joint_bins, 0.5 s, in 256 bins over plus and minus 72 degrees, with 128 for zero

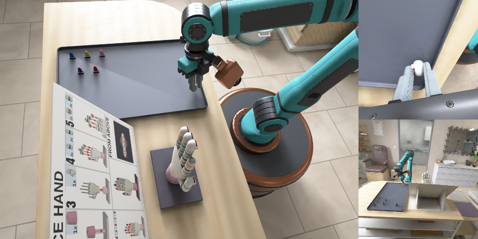R joints 14 -14 121 13 82 -129, 462 -51 34, -10 25 -96, -93 -38 0, 18. Camera 723 382 692, -23 -42 -88, -96 26 12

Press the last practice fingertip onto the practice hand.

115 125 115 123 139 187 23
